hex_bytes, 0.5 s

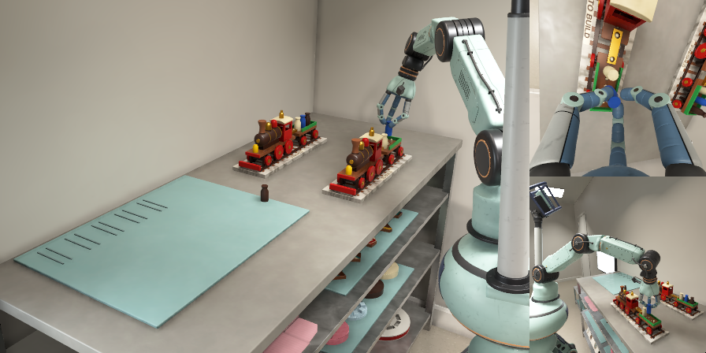R 402 539 1748, -32 95 -7, -65 -16 75, 15, tips 0 -16 146, 12 6 145, -14 9 146. Base. Camera 683, 0 39 92, 100 -1 0

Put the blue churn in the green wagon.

7DC7F085D800800800FEF800800800800800800800800800800800800
